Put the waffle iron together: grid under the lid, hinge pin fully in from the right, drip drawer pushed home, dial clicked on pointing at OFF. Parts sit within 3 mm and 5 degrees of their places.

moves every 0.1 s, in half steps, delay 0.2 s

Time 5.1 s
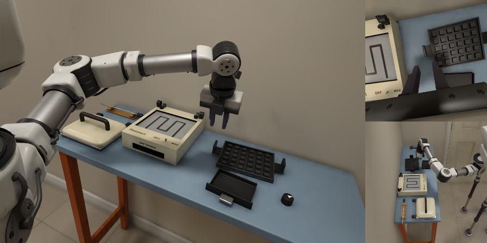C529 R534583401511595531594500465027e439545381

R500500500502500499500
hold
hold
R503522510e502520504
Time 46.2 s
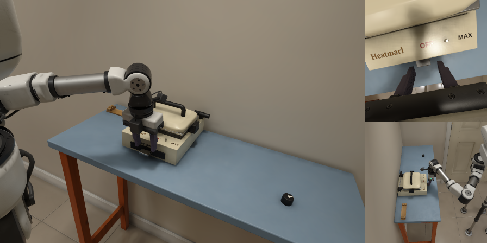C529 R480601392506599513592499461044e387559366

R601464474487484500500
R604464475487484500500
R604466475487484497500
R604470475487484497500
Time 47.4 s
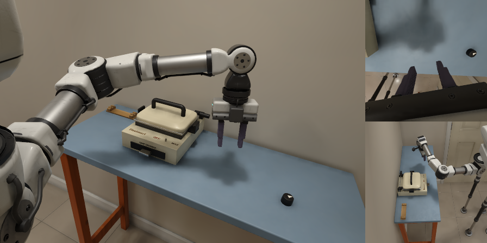C529 R542584375505599488600494495044e447545381

R608514475487484502500
R607520473487482502500
R602526471487482502500
R595534471487482502500
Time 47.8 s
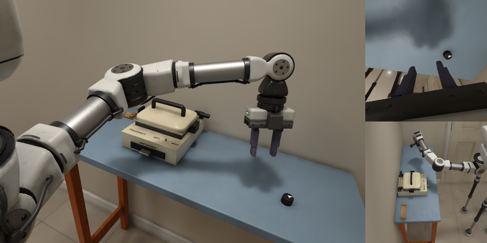C529 R564586369505598480600496507044e470547376

R565542474490486503500
R533548481492490502500
R509532491496494500500
R501514497
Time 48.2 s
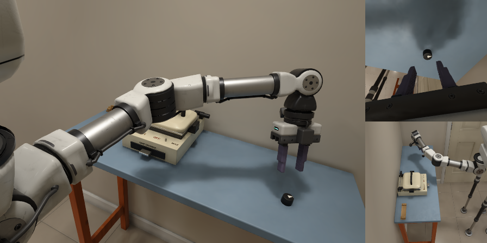C529 R580593363505596473598500518044e488551368

hold
hold
R499512498500492500500
R500528491500486500500
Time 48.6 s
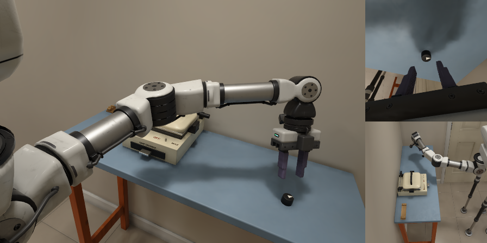C529 R581596362506596471598500520044e488554368

R502548486500482500500
R504560480500482500500
R504558482500486500500
R504546487
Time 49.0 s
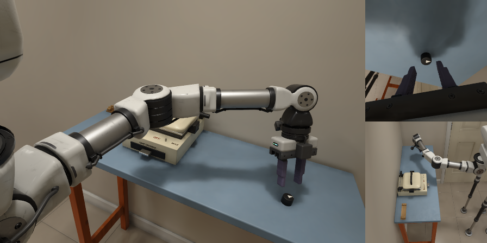C529 R581603360509596472596500529044e486556370

R504532491
R504524494
hold
R499504498
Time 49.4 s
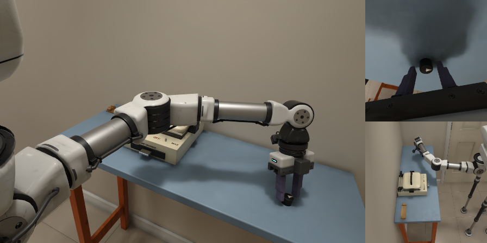C529 R582612358510596473594500533044e485561371

hold
R500500500500500500460
R500500500500500500460
R500502500500500500460
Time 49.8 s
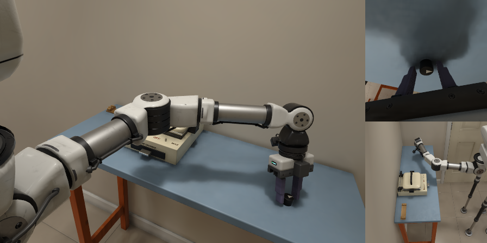C529 R582613357510596473594500533044e485562371

R500500500500500500463
hold
hold
hold
hold
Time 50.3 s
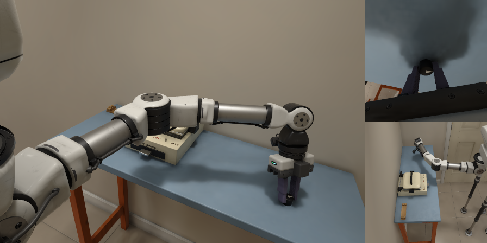C529 R582613357510596473594500533028e486562371

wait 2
R498474501500498500500
R493452504500492500500
R478446509500480500500
R465458515500470500500
R459468521500462500500
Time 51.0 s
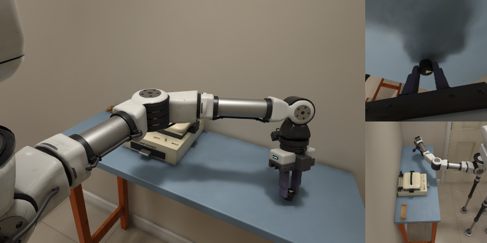C529 R581607358511596473593500537028e485559371

R458474519500460500500
R458478519500460500500
R458478519498460501500
R457476521498460501500
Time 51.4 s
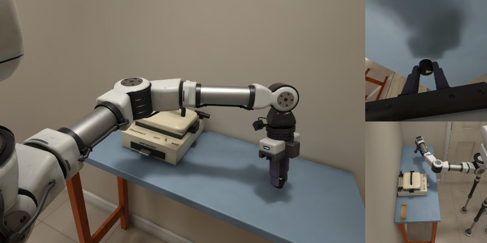C529 R573600361518596477580499560028e474555376

R456476520500460500500
R456478520500460500500
R456478520500460500500
R457480521500460500500
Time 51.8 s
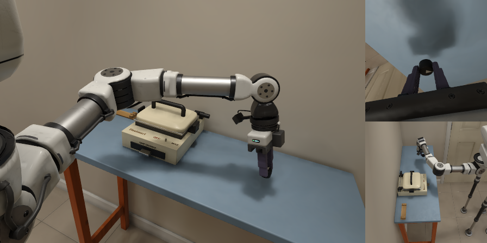C529 R564596366524596483560499580028e462550379

R457480521500460500500
R455480522500458500500
R454480521500458500500
R454482521498460501500
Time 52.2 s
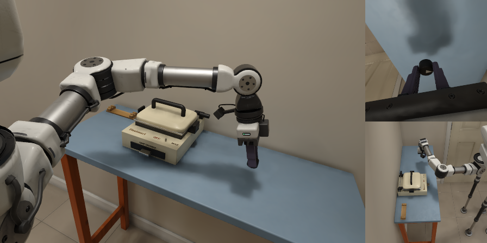C529 R555592370528596491535499594028e450545380

R454484521498460501500
R453486521500460500500
R453486521500460500500
R453488521500460500500
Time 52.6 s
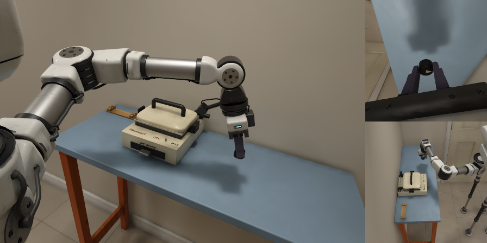C529 R546588375529596499506500600028e440540380

R453490523501460502500
R453492521501460502500
R451492522500460500500e459490489
R451494522500460500500e458512496
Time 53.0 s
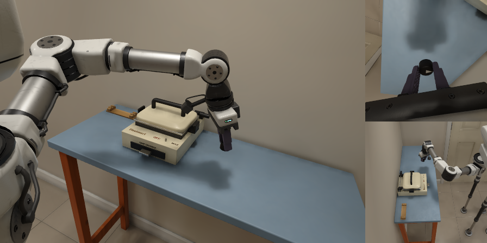C529 R537586380528596507478499597028e430535377

R451496522500460500500e461516497
R451498522500460500500
R450498521500460500500
R448498521498458501500
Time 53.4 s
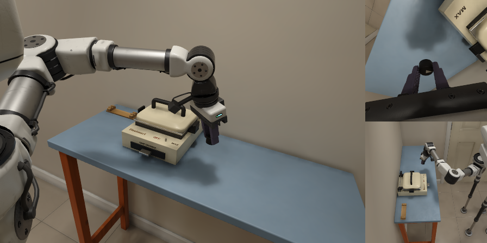C529 R527585384526595515451499587028e422535376

R448500521498460501500e468500489
R449502523500460500500e469518495
R448504521501460502500e469516495
R448504521501460502500
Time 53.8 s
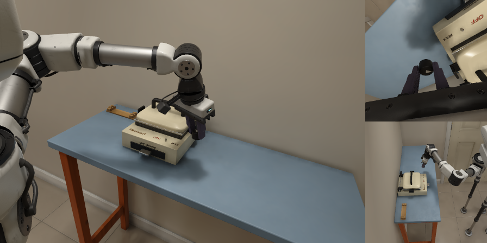C529 R516584389521596521428500570028e414533373

R448502521500460500500
R448502521500460500500
R447504520500458500500
R447506520500460500500e477506489
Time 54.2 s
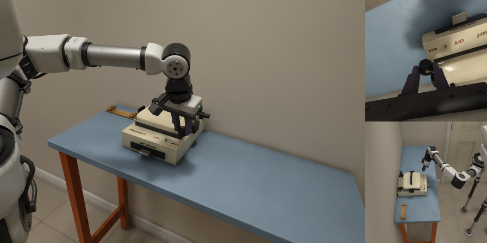C529 R506585394514595526411500547028e408534372

R452510520500462500500e477528498
R465524515500472500500e484532504
R479536508500484500500
R492528502
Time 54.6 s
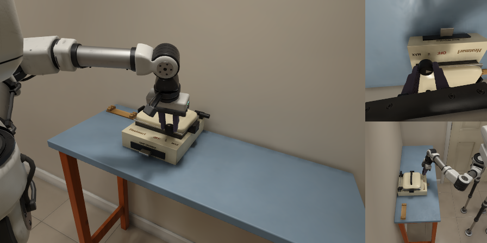C529 R495587398506595529402500520028e402535369

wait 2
R500500500
hold
R500504500500498500500
R501510502
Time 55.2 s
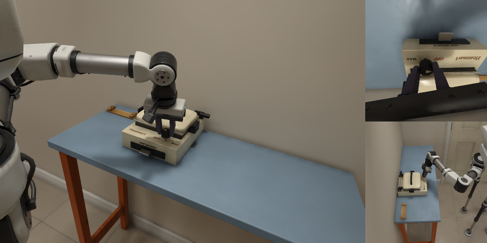C529 R494591399505595530401500516028e401538370

R501512502498498501500
R500512500
R500512500
R500512500
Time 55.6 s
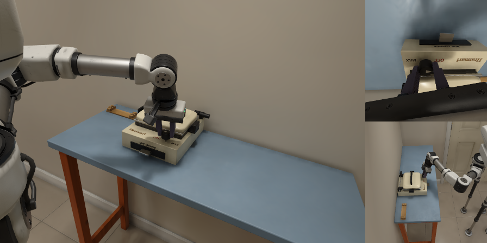C529 R494593399504596529401500515028e401539370

R500512500
R500512500
R500512500
R500512500
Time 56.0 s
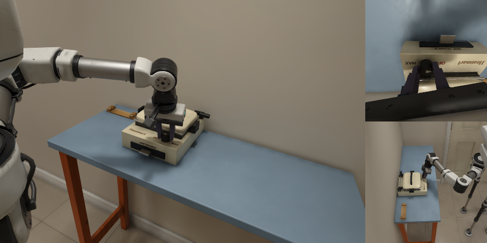C529 R494596399504596529401500515028e401540371

R500514500
R500520500
R500524500
R500528500
